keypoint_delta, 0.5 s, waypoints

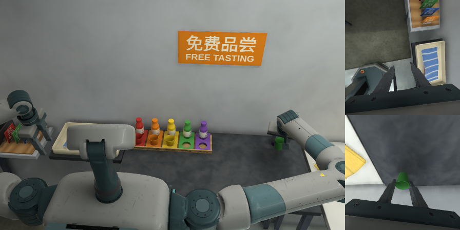R 484 994 1020, 18 87 47, -94 1 35, 45. L -535 887 896, 1 98 18, 10 -18 98, 59. Base. Camera 1076, -1 63 77, 100 1 0

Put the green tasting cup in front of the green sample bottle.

R339469509486500510491499497 L500500500
